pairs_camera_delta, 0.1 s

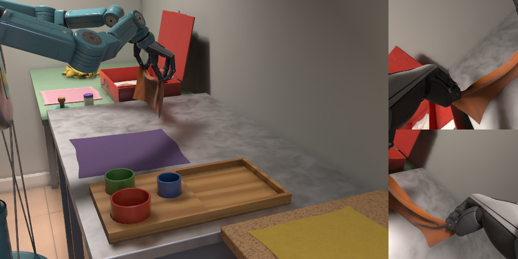R -110 -180 1527, 1 94 34, 92 -14 36, 0, tips 15 40 124, 22 51 126, 4 50 124. L -198 -252 1729, 1 94 34, -92 14 -36, 0, tips 17 -41 123, 23 -53 125, 5 -49 123. Base. Camera 498, 0 -94 -34

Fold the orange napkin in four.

R: position x=-28 y=+18 z=-7 thumb thumb_x=+4 thumb_y=+31 thumb_z=-16 index index_x=-3 index_y=-23 index_z=-12 middle middle_x=+1 middle_y=-7 middle_z=-4 | L: position x=-30 y=+19 z=-6 thumb thumb_x=+2 thumb_y=-29 thumb_z=-15 index index_x=-4 index_y=+22 index_z=-11 middle middle_x=+0 middle_y=+7 middle_z=-4 | base forward=+0 left=+0 turn_left=+0.0
